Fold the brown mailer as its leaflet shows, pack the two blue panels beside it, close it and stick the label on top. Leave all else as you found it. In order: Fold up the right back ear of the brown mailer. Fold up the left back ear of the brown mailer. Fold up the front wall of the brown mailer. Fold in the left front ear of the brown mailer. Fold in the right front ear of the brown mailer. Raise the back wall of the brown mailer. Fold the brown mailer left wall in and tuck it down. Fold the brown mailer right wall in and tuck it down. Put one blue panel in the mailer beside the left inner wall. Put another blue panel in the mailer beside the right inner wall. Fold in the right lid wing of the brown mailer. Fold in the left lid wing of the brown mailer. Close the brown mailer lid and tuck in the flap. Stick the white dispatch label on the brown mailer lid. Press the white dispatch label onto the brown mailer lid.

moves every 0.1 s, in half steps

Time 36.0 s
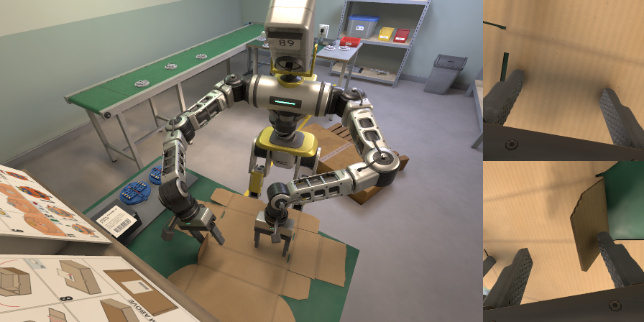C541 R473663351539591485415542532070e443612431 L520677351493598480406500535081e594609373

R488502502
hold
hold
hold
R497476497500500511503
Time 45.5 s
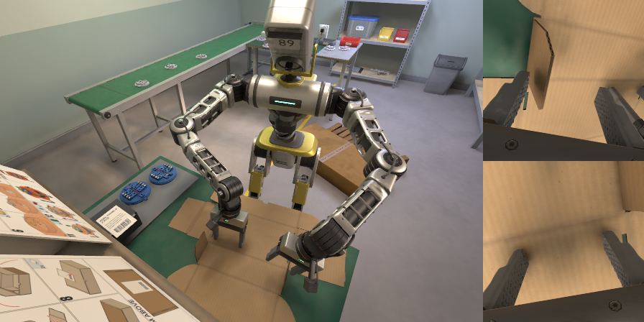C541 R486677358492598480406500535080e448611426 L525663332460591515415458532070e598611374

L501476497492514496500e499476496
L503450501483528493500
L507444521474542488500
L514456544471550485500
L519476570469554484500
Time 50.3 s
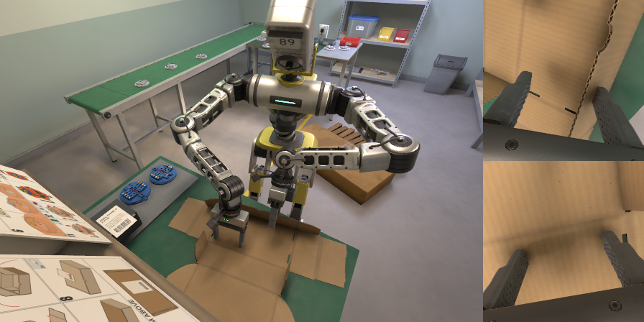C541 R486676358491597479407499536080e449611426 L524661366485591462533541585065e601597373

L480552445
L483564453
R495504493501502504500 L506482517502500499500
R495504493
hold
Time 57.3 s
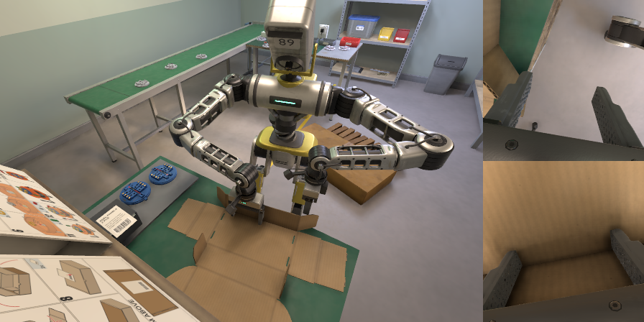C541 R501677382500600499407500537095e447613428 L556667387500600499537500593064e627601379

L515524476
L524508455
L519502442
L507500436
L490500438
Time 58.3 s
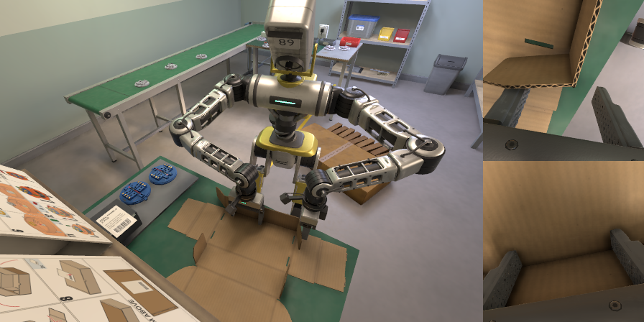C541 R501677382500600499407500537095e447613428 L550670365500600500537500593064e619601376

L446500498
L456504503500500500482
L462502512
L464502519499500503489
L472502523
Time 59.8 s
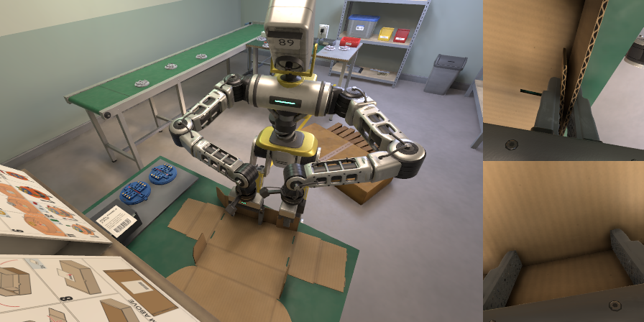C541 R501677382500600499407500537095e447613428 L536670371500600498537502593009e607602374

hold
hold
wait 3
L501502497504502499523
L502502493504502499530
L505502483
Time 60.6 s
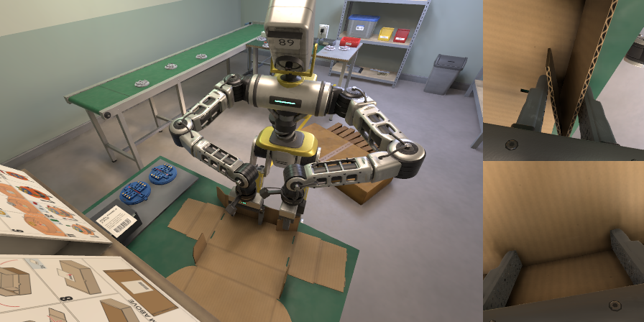C541 R501677382500600499407500537095e447613428 L536670371500600499537501593029e607602374

L509502478500500500506
L510502475
L512500474
L525500476
L542502476
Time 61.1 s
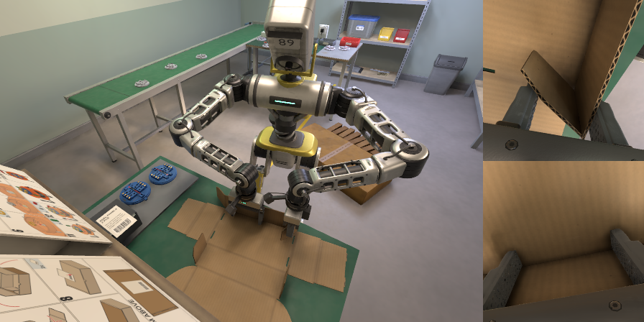C541 R501677382500600499407500537095e447613428 L540670365500600499537501593045e611602374

L549502478
L544502482e538494510
L528502488e524492506
hold
hold
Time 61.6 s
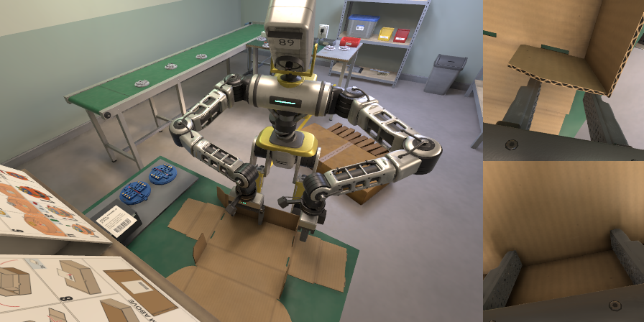C541 R501677382500600499407500537095e447613428 L549670361500600499537501593045e618601376

hold
hold
R499502496 L499484498502482499500
R497476491501498502496 L499466498502464499500
R495444487 L497448499501446502500
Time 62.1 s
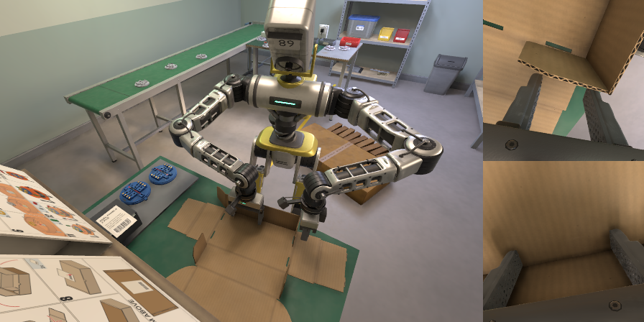C541 R501676381499600500407499537091e447612427 L549666361500600500525500597045e619599376

R497418491500500500492 L496440501501436502506
R493400498500498500500e491446499 L485446505500432500500
R489394506500490500497e490440502 L470460506500430500513
R485424523500466500500 L455476510500430500500
R482468538503440501497 L442490510500430500513e445488488
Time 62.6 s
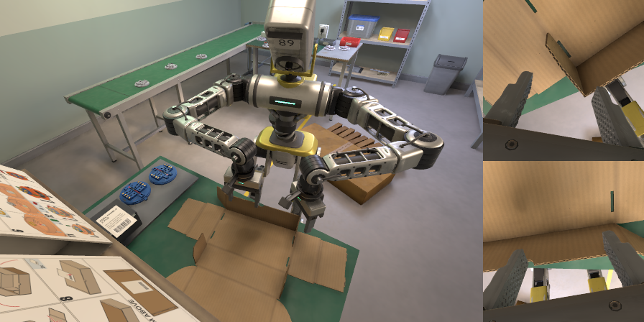C541 R499653381499600499405500531080e444600428 L544654362500600499469501595064e614594375

R479496548503428501500 L433498514500430500500e436488489
R477504555502426499497 L433502514501430502513
R476504558500426500500 L435504513501430502500
R477506559500426500496 L439510514501432502505
R475506560503426501500e464494543 L450528516500446500500
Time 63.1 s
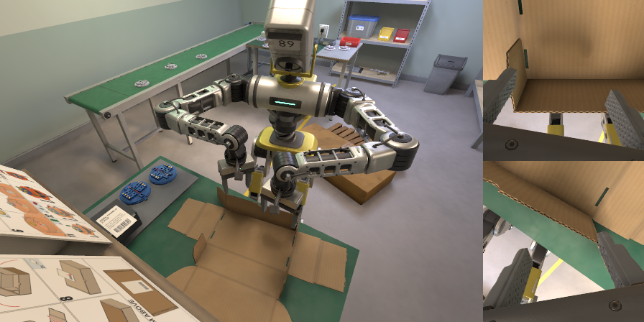C541 R493652396499600499409499459070e434601438 L525655366500600500415500552095e597594373

R475504560503426501497 L467552520500464500500
R476504558502426499500 L487574522501482502500
R478504557502428499500 L501584521
R482504549501438502500 L507576521e503532501
R486504537501452502500 L509560520498500501500
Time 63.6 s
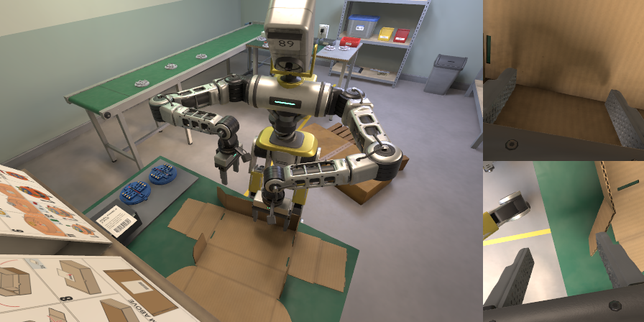C541 R487652412499600499453499412067e426600450 L522673372500600500407500537095e593603373

R492502520502474499500 L505538513
R496502506502492499497 L502526506
R500500500500500500497 L500516500
L502520499
hold
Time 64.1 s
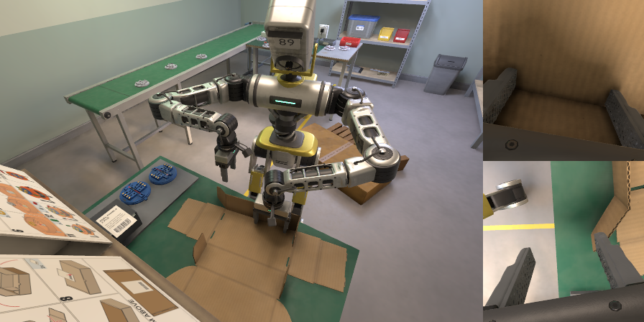C541 R486653414499600499463499407064e425600453 L523678373499600499407500537095e593605373

hold
hold
hold
R499500496
R499498496
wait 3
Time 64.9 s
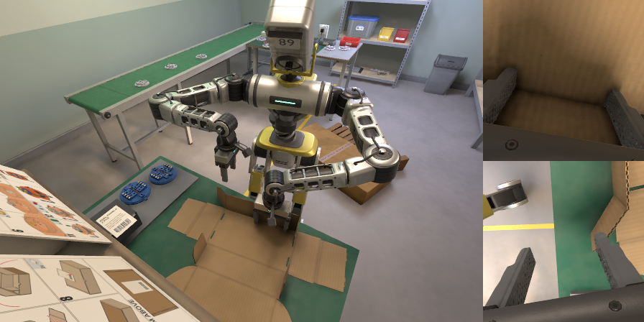C541 R486652414499600500463499407064e425600452 L523678373500600499407500537095e593605373

R499520498
R499540498
R499558498
R499566498
R500562500
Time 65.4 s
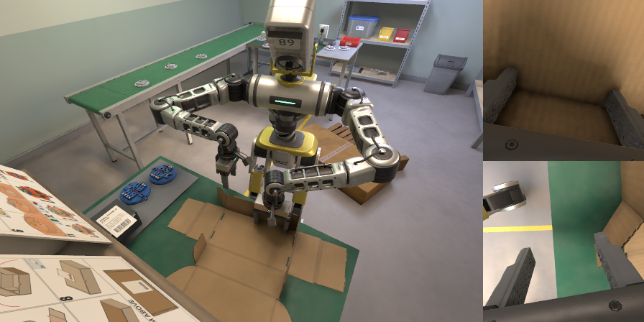C541 R486662414499600500463499407064e425606453 L523678373500600499407500537095e593605373

R495548498
R474526492
R454508485
R447500470
R453500458
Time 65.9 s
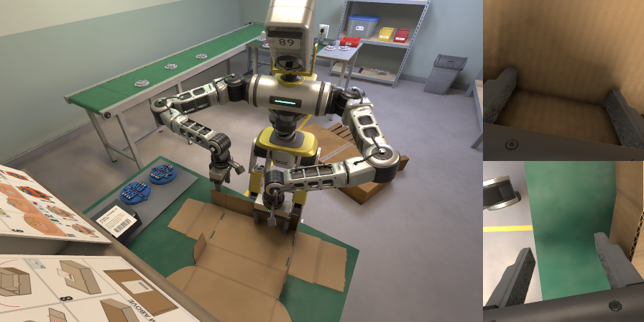C541 R478670411499600500463499407064e424608457 L523678373500600499407500537095e593605373

R466500448
R481500441
R498500437e517494460
R512502440
R530502447
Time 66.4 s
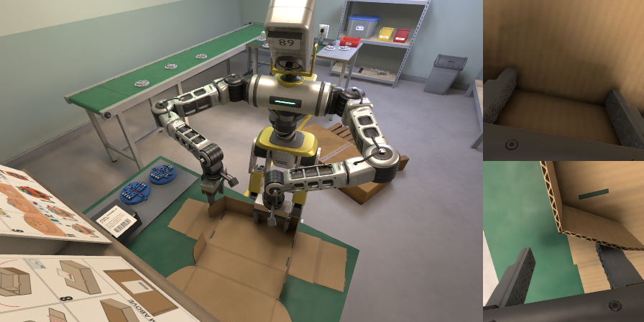C541 R474670398499600500463499407064e427607450 L523678373500600499407500537095e593605373

R539502454500500500484
R540500462
R534502471500500500482
R534502483
R539502490497500499488
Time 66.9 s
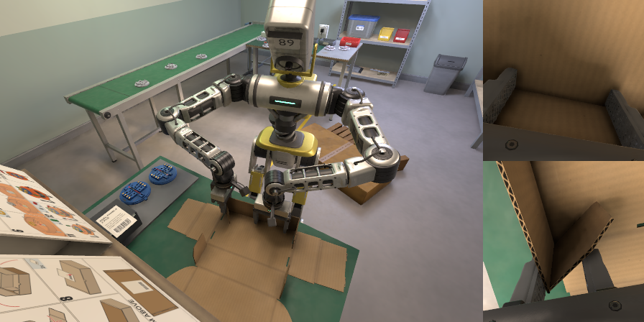C541 R484670388499600500463500407032e435608439 L523678373499600499407500537095e593605373

R536502500
R529500502500500500494
R515500507
R506502506
hold
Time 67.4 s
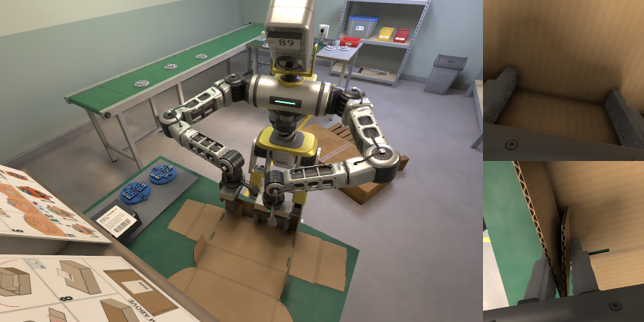C541 R490670389499600500463499407015e437609436 L523678373500600499407500537094e593605373

R500502500
R499502498500500500493
R499502498500500500493
R501502504502498499495
R501502504504498499495
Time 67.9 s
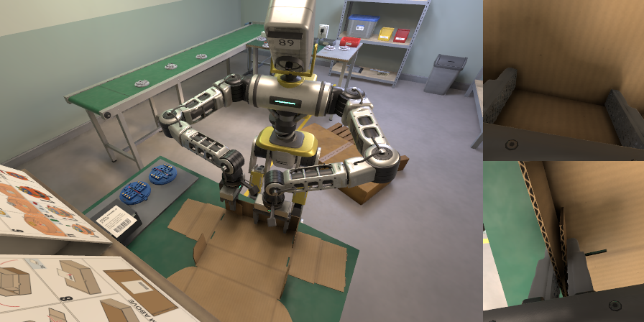C541 R490670389498600498463498407009e437609436 L523678373500600499407500537094e593605373

hold
hold
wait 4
R498502501504498499523
R495502498504498499530
R487502492
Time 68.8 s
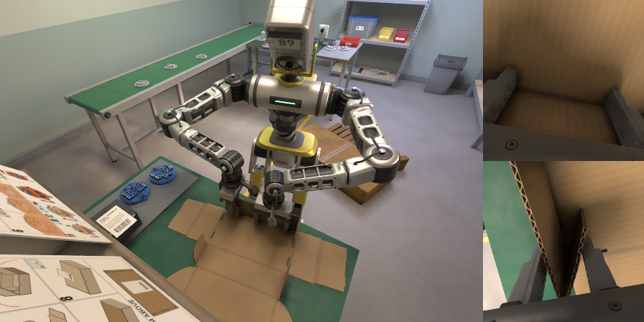C541 R490670389498600499463499407035e437609436 L523678373500600499407500537094e593605373

R479500489499500498506
R476500487
R473502491
R464502500
R455500512
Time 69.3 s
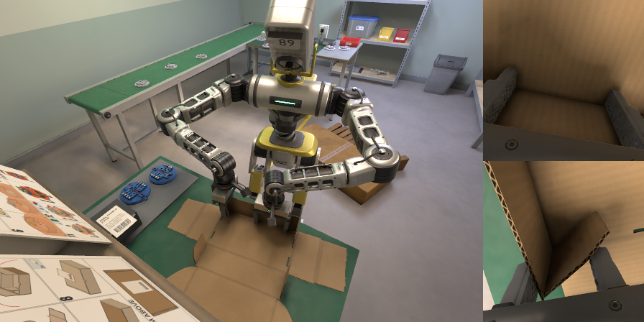C541 R484670387499600499463499407045e434609440 L523678373500600499407500537094e593605373

R451500518e472488535
R455502516
R472502510
hold
hold
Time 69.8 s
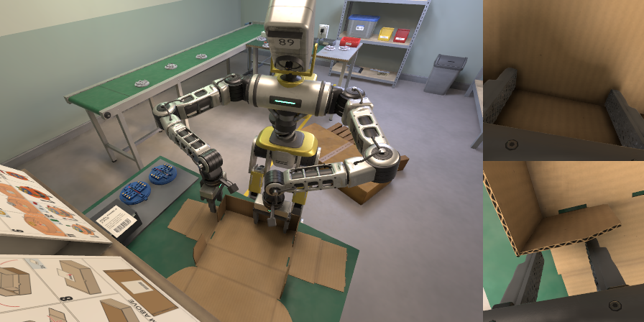C541 R474670391499600499463499407045e429607447 L523678373500600499407500537094e593605373

hold
hold
R499478496497516499500
R500454494495534498500
R500440487492552496500
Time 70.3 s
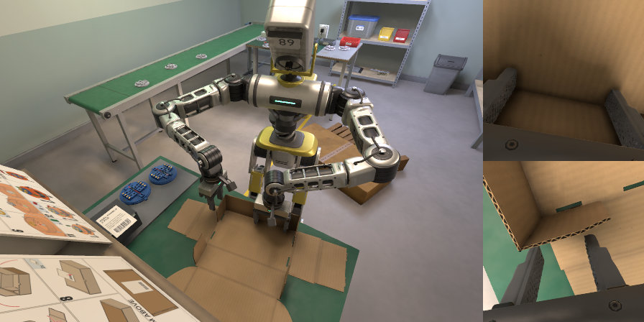C541 R474665390500600497452497412045e428605447 L523678373500600499407500537094e593605373

R496438476490562495500
R489454453489566493500
R484476431487568494497
R480492416488568496500e523494464
R480498409488566496500
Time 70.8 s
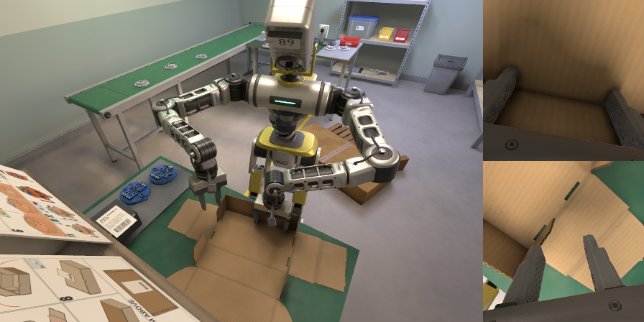C541 R472655379500599488413494450042e431602443 L523678373500600499407500537094e593605373

R479500406488566496500
R477502408487566494500
R477502408487566494500
R476502411488566496500
R480502422489556498500
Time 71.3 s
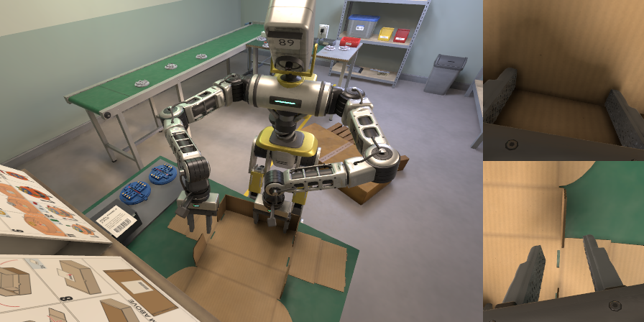C541 R465654353493597478401497516042e441603431 L523678373500600499407500537094e593605373

R485500440490544497500
R490502465495524498500
hold
R499502496498500501500
hold
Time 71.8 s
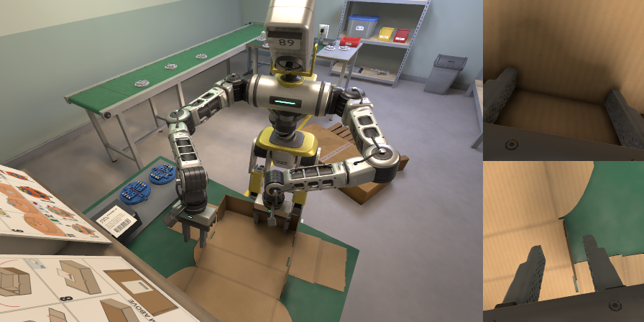C541 R463654345490596476407500536042e447604427 L523678373500600499407500537094e593605373

hold
hold
hold
R499504498e498490501
Re500494500
hold
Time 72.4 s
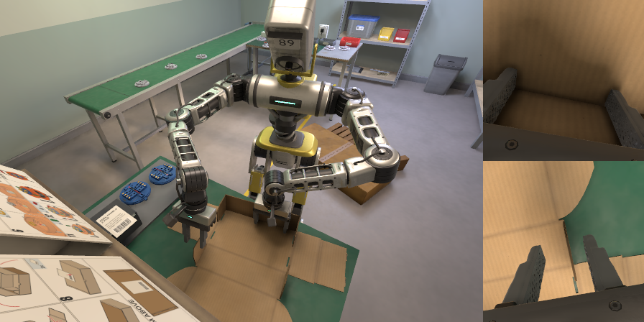C541 R463654345490596475407499536042e446603427 L523678373500600499407500537094e593605373

hold
hold
hold
R502524499500500500497
R502546499
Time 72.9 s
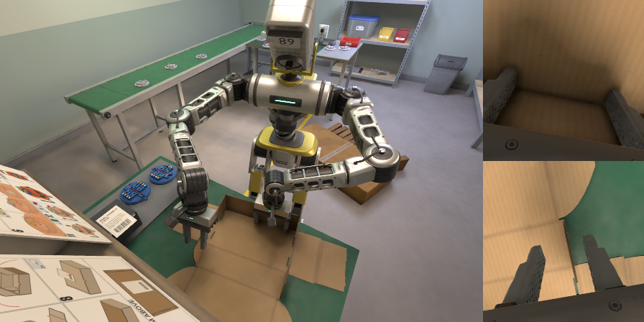C541 R463656345490596475407500536042e446604427 L523678373500600499407500537094e593605373

R499556498
R499550498500500500497
R499532498
R499512498502502499497
R499502498
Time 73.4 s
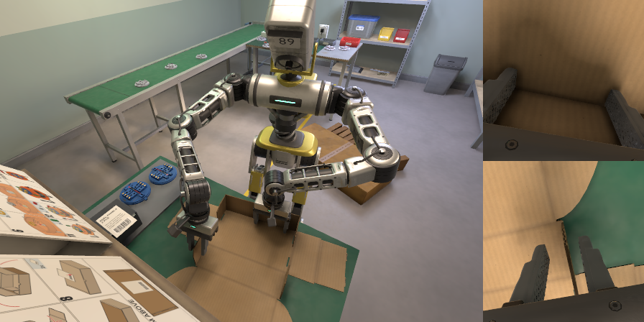C541 R463666345490596476407499537033e448609427 L523678373500600499407500537094e593605373

R499502498500500500497
hold
R497502499500500500497
hold
R499502498500500500497
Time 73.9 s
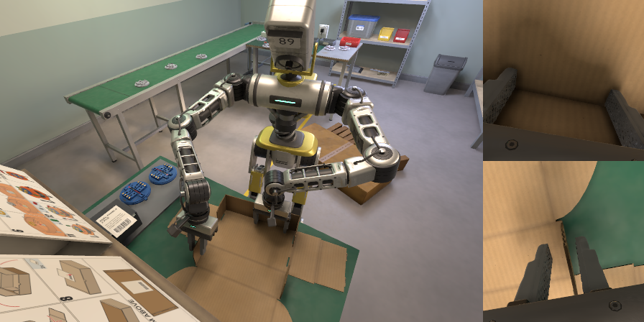C541 R463666345490596475407499537024e447609427 L523678373500600499407500537094e593605373

hold
R499502498500500500497
hold
R499502498500500500497
hold
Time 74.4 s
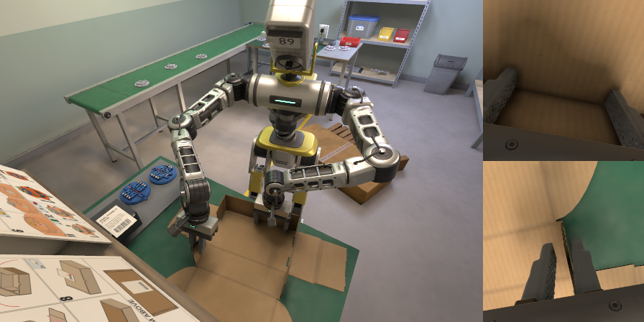C541 R463666345490596475407499537018e447609427 L523678373500600499407500537094e593605373

R499502498502500499497
hold
R499500498500500500497
hold
R499502498500500500497
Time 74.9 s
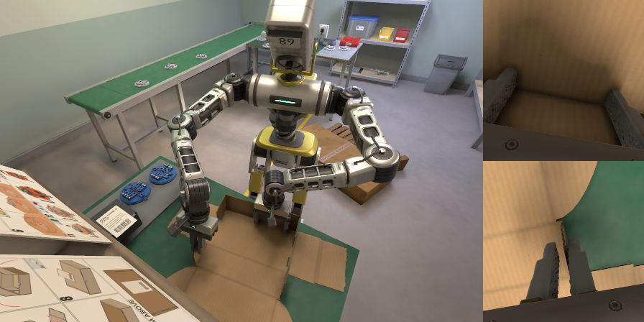C541 R463666345490596475407499537012e447609427 L523678373500600499407500537094e593605373

hold
R499502498500500500497
hold
R500502500
R505496507
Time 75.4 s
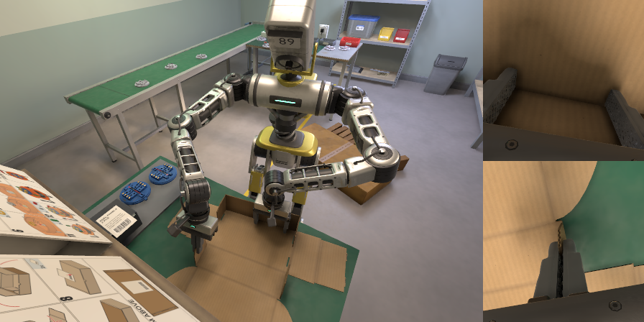C541 R463666345489596475407499537003e447609427 L523678373500600499407500537094e593605373

R509490518
R513484531
R519484542e471484521
R521488548e473490520 L502522499
R524494549e476496521
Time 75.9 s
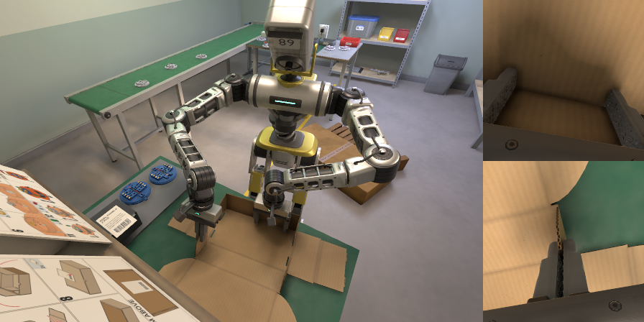C541 R465662352488596474408499538003e441606432 L523678374499600499407500538094e593605373

R527502550
R527510552
R527516550
R526522548
R523530547
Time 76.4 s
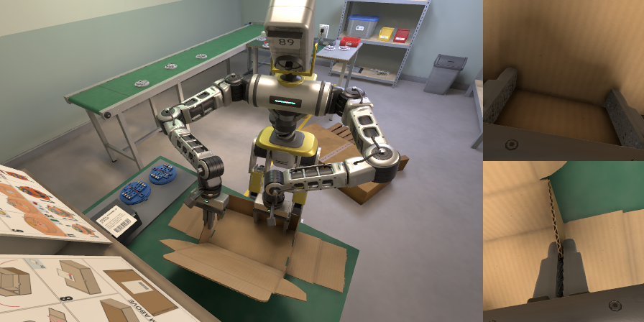C541 R471663365488596473408499538003e436607437 L523678374500600499407500538094e593605373

R522536543
R519538536
R516536526
R509540514
R505544502
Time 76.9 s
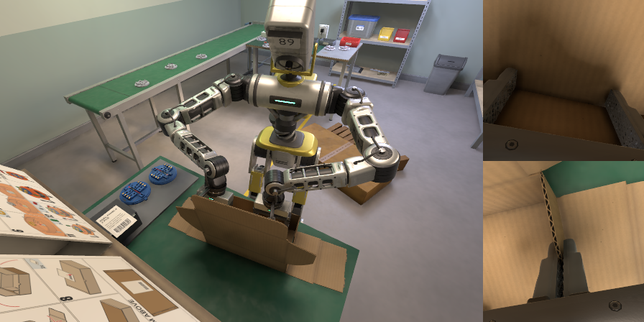C541 R473670371489596474408500538003e434611441 L523678374499600499407500538094e593605373

R500550494
R498550488504496499507
R498538488e506508494
hold
hold
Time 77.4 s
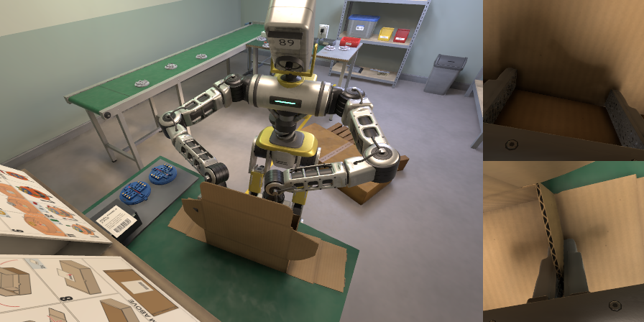C541 R473675371490596475407500537004e435613440 L522678374499600499407500537094e593605373

hold
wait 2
R498514494502498499490 L501488496503500503493
L498452494505500507479
R501510496506498500500 L494404489505500513500e526454497
R499508496512500498500 L503384484505500515486
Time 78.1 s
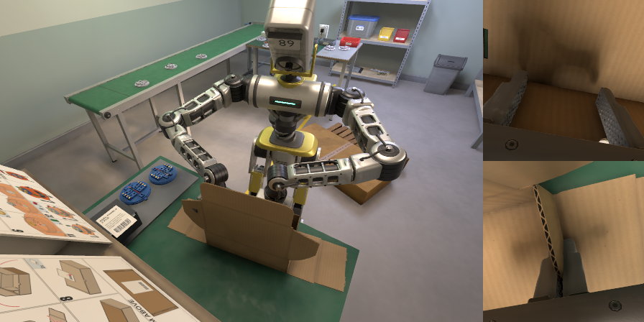C541 R473675370490597476407500537003e435613440 L522667373495600501407495537073e596601373

R499506496514500497500 L538410463506500517500
R499506498513498495500 L578450444508500516487
L601480434507500514500
L607496432507500514487e606510530
L607502432505500515500e595508534
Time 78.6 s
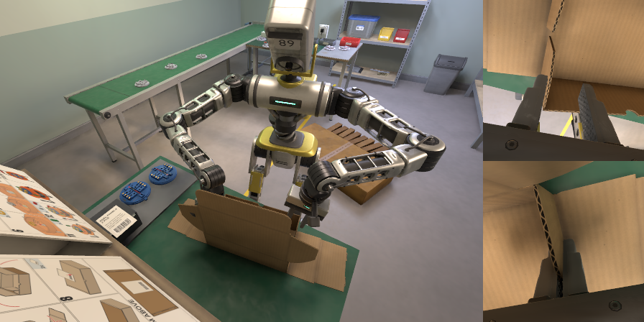C541 R473674370493598483407500537003e436612438 L542653359480598507409479537033e621598377

L609504431505500513487e584510538
L607514432507500512500e565514534
L603528433507502514488e551514530
L600546434505502515500
L594554436505500513493
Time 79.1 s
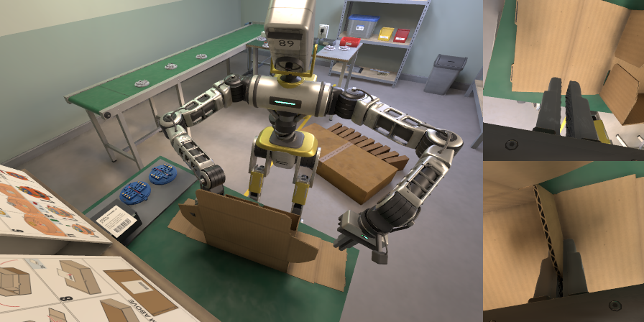C541 R473674370493598483407500537003e436612438 L570659341466593513414464535007e638602386

L581550447504500511500
L562540460503500508500
L532522478501500504500
L507508491
L499502498
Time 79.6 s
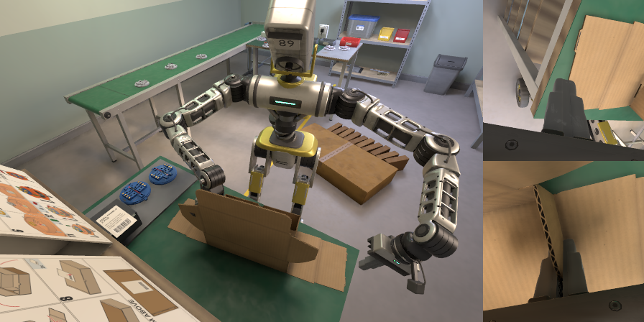C541 R473674370493598483407500537003e436612438 L583667332460590515416457534000e639606386

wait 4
L499500498
hold
hold
hold
R499510498500500494500 L494518502
